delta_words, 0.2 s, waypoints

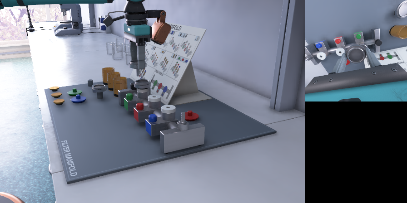R -51 206 913, 0 100 1, -39 -1 92, 56. Base. Camera 391, -1 35 94, 100 2 0

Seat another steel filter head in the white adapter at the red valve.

R right 41 down 17 near 53 tipaway 0 close 11 B500500500
